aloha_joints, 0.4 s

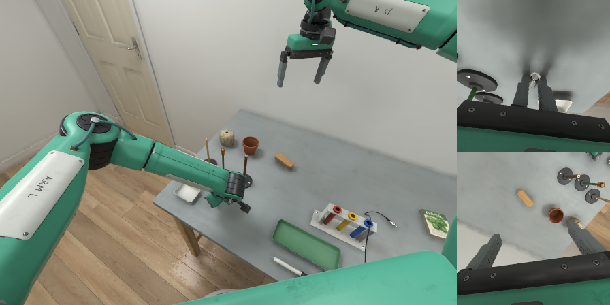R joints 117 47 -104 85 -72 97 -143, 638 -322 1211, 0 0 -100, 0 100 0, 110. L joints 86 -1 -124 96 -120 80 -36, 522 -23 817, 41 29 -87, -58 82 0, 15. Torso joints 682. Camera 135 -16 1474, 68 -12 -73, -17 -98 0
[1.500, -0.017, -2.158, 1.667, -2.086, 1.397, -0.636, 0.14, 2.039, 0.812, -1.814, 1.484, -1.265, 1.699, -2.488, 1.00, 0.682]

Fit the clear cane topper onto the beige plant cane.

[1.523, 0.004, -2.143, 1.721, -2.071, 1.410, -0.623, 0.00, 2.039, 0.812, -1.814, 1.485, -1.265, 1.699, -2.487, 1.00, 0.682]
